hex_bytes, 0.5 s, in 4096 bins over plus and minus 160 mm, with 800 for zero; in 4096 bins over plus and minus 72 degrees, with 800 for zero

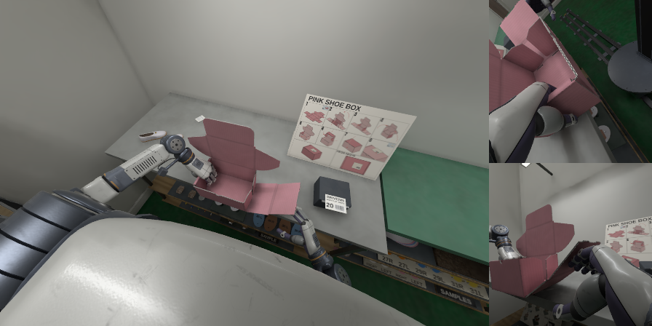R 140 614 166, -74 39 55, 18 -67 72, 70, tips 15 4 125, 21 89 125, 4 90 125, -13 91 122, -28 92 108. L -185 655 351, -8 100 5, -93 -9 36, 5, tips 16 -50 124, 20 -70 125, 5 -69 124, -12 -69 121, -27 -90 109. Base. Head 21 56. Camera 1532, 0 82 57, 100 0 0

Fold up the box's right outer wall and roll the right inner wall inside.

8C19A98768FF8145F5424800800800800800800800800800800800800800800800800800800800800800FFF800800800800800800800800800800800800800800800800800800800800
